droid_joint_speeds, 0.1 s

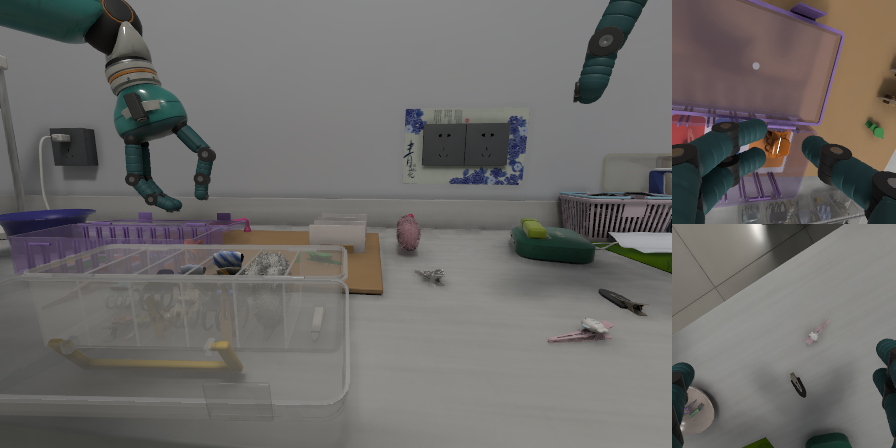R joints 137 52 -71 105 112 -98 -4, 438 -33 942, 0 0 -100, 0 100 0, 126, tips 0 -75 146, 12 74 147, -12 74 147. L joints 132 127 -102 106 -63 76 -45, 416 481 846, 18 -30 -94, 63 -70 34, 25, tips 0 22 145, 12 -20 147, -12 -20 146. Torso joints 306. Base. Head 34 10. Camera 163 52 884, 81 56 -17, 56 -83 0

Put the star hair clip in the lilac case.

[0.00, 0.00, 0.00, -0.01, 0.00, 0.00, -0.01, 0.00, 0.000, 0.000, 0.000, 0.000, 0.000, 0.000, 0.000, 0.000, 0.000, -0.26, -0.70, 0.11, -1.14, -0.16, 0.34, 0.26, 0.80, 0.000, 0.000, 0.000, 0.000, 0.000, 0.000, 0.000, 0.000, 0.000, 0.000, 0.000, 0.000, 0.00, 0.00, 0.00]
